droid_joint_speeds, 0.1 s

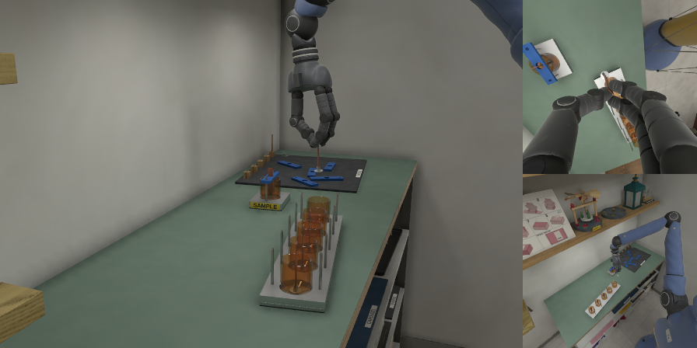R joints 16 131 -25 120 -63 41 1, 416 -642 199, -6 19 -98, -38 91 19, 0, tips 0 -8 176, 15 7 178, -15 7 177. Torso joints 530. Base. Camera 1080 323 415, -46 -85 -25, -88 47 0

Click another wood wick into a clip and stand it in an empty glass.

[-0.24, -0.19, 0.57, 0.16, 0.03, -0.15, 0.95, 1.00, 0.000, 0.000, 0.000, 0.000, 0.000, 0.000, 0.000, 0.000, 0.000, 0.000, 0.000, 0.000, 0.00]
